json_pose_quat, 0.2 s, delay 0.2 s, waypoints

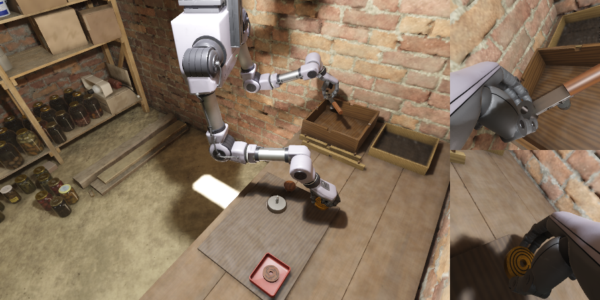R 503 -278 78, 0 0 -100, 99 10 0, 47, tips 15 15 125, 23 77 126, 5 77 125, -12 42 56, -28 40 51. L 506 360 187, 3 -6 -100, -91 -42 0, 22, tips 16 -28 124, 22 -65 125, 5 -65 124, -12 -43 56, -28 -40 51. Base. Camera 378 -1013 982, -25 70 -66, 96 27 -8
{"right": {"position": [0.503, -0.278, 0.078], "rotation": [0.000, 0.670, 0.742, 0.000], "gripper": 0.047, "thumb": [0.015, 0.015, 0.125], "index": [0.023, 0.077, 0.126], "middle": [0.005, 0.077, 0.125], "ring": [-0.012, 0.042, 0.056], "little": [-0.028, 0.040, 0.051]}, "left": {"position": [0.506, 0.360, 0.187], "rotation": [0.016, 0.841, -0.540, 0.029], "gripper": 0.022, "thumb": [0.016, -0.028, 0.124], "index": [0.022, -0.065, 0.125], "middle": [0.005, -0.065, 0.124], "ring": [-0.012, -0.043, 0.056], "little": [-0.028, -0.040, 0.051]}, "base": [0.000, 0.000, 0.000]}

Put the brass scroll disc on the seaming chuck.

{"right": {"position": [0.461, -0.280, 0.099], "rotation": [0.000, 0.627, 0.779, 0.000], "gripper": 0.033, "thumb": [0.018, 0.048, 0.116], "index": [0.022, 0.060, 0.122], "middle": [0.005, 0.061, 0.121], "ring": [-0.012, 0.043, 0.055], "little": [-0.027, 0.039, 0.051]}, "left": {"rotation": [0.016, 0.841, -0.540, 0.030], "gripper": 0.008, "thumb": [0.020, -0.057, 0.113], "index": [0.021, -0.050, 0.119], "middle": [0.005, -0.053, 0.119], "ring": [-0.012, -0.042, 0.056], "little": [-0.028, -0.041, 0.051]}}
